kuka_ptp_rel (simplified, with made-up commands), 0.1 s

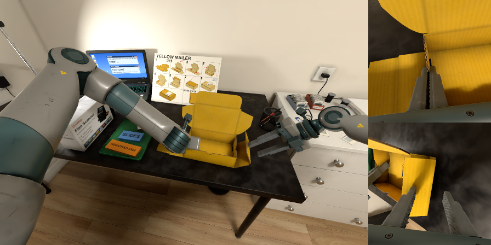R joints 84 55 -94 101 -62 53 -144, 602 -183 70, 4 67 -74, -3 -74 -67, 54. L joints 101 24 -127 124 -144 70 -63, 626 103 19, 66 -3 -75, -4 -100 0, 2. Torso joints 565. Base. Head 12 40. Camera 133 17 561, 75 16 -64, 21 -98 0

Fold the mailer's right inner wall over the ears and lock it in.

R: PTP_REL {A1 -0.14, A2 -1.04, A3 -0.23, A4 0.24, A5 -0.84, A6 -0.87, A7 1.25}
L: GRIP(0.0)
